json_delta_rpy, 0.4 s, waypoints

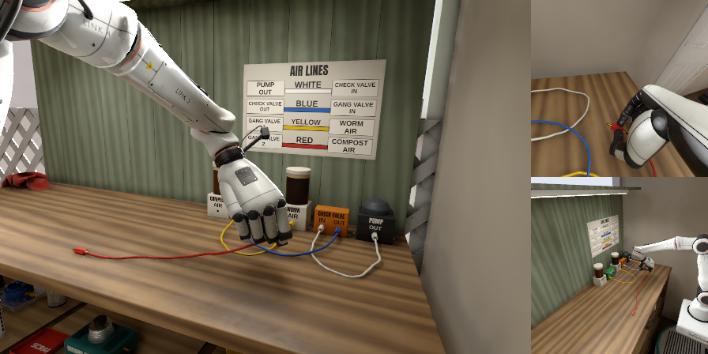R 565 -144 73, 30 -16 -94, -67 -73 -9, 0, tips 25 51 155, 26 78 157, 9 63 92, -14 60 82, -31 58 74. Base. Camera 6 -312 329, 93 32 -19, 34 -94 4

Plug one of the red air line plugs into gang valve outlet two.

{"arm": {"position": {"x": 37.9, "y": 50.5, "z": -1.1}, "rotation": {"roll": 3.0, "pitch": -1.1, "yaw": 15.8}, "thumb": {"thumb_x": 2.2, "thumb_y": 19.0, "thumb_z": -9.8}, "index": {"index_x": 4.3, "index_y": -18.0, "index_z": -10.8}, "middle": {"middle_x": 0.0, "middle_y": 0.9, "middle_z": -0.7}, "ring": {"ring_x": -0.1, "ring_y": 0.1, "ring_z": -0.5}, "little": {"little_x": 0.6, "little_y": 0.0, "little_z": 0.2}}}
